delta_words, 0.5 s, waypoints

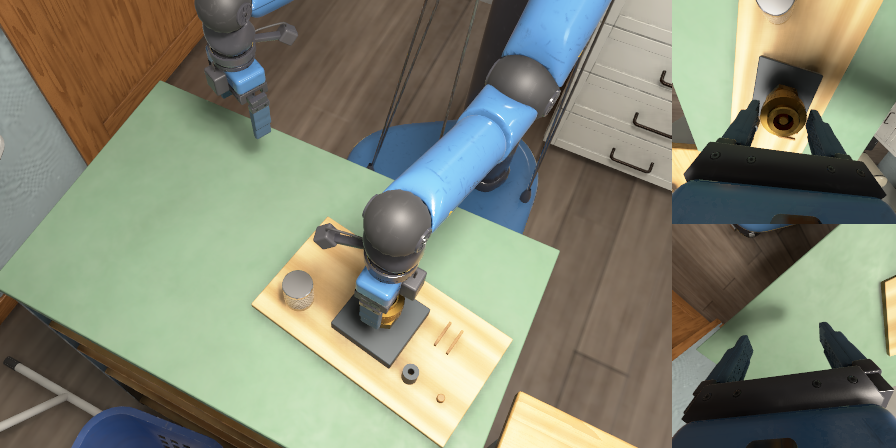R -155 836 670, 0 100 0, 59 0 -81, 94. L 66 848 340, 0 100 0, 52 0 85, 66. Camera 957, 0 88 48, 100 0 0

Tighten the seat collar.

R right 0 tipaway 0 L left 1 down 1 ccw 52
